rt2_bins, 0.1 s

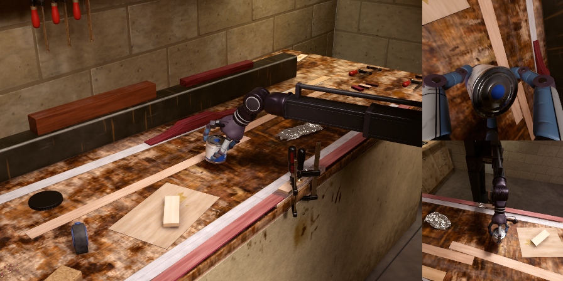R 257 -1001 89, 12 -60 -79, -78 -55 30, 74, tips 0 -49 147, 35 21 146, -41 22 146. Camera 1442 9 841, -68 -59 -42, -65 76 -1

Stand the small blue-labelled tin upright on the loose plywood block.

0 146 132 127 129 129 133 150 128 128 128 128 128 128 128 128 128
